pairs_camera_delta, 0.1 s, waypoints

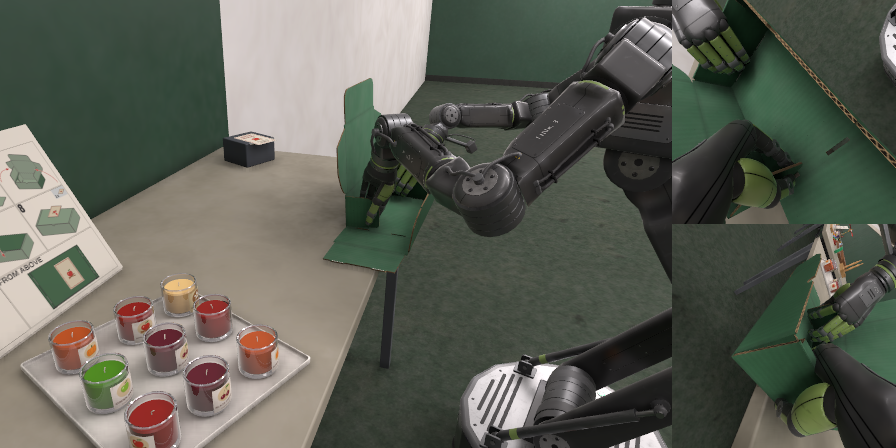R 180 -89 1305, -43 75 50, -36 37 -86, 4, tips 13 43 121, 21 61 123, 5 62 123, -13 63 121, -28 65 109. L 77 -11 1104, -38 91 18, -24 9 -97, 20, tips 15 -42 123, 21 -57 127, 1 -96 124, -13 -107 121, -28 -105 102. Base. Camera 1257, 2 -91 -42

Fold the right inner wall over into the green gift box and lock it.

R: position x=-1 y=+23 z=+5 rotation rx=+0.0 ry=+0.1 rz=-1.1 grip=-4 thumb thumb_x=+6 thumb_y=+27 thumb_z=-14 index index_x=-1 index_y=-9 index_z=-3 middle middle_x=+0 middle_y=-5 middle_z=-2 ring ring_x=+0 ring_y=-3 ring_z=-1 little little_x=+0 little_y=+0 little_z=+0 | L: position x=+2 y=+14 z=+2 rotation rx=-2.5 ry=+0.6 rz=-0.9 grip=-14 thumb thumb_x=+0 thumb_y=-16 thumb_z=-6 index index_x=-1 index_y=+12 index_z=-4 middle middle_x=+3 middle_y=-10 middle_z=+1 ring ring_x=+0 ring_y=+0 ring_z=+0 little little_x=+0 little_y=+0 little_z=+0
